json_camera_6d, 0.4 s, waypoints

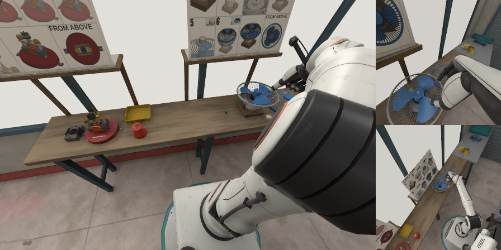R 436 -187 653, -24 27 93, 85 -41 34, 35, tips 21 27 176, 21 105 178, 9 61 103, -14 56 90, -30 55 83. Base. Camera 1369, 0 -63 -77
{"arm": {"position": [0.436, -0.187, 0.653], "rotation": [-0.470, -0.873, 0.131, 0.849, -0.406, 0.339], "gripper": 0.035, "thumb": [0.021, 0.027, 0.176], "index": [0.021, 0.105, 0.178], "middle": [0.009, 0.061, 0.103], "ring": [-0.014, 0.056, 0.090], "little": [-0.030, 0.055, 0.083]}, "base": [0.000, 0.000, 0.000]}

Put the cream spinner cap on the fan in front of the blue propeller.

{"arm": {"position": [0.491, -0.138, 0.651], "rotation": [-0.607, -0.795, 0.026, 0.717, -0.533, 0.449], "gripper": 0.034, "thumb": [0.021, 0.028, 0.176], "index": [0.021, 0.106, 0.179], "middle": [0.009, 0.062, 0.106], "ring": [-0.014, 0.056, 0.093], "little": [-0.030, 0.056, 0.084]}, "base": [0.000, 0.000, 0.000]}
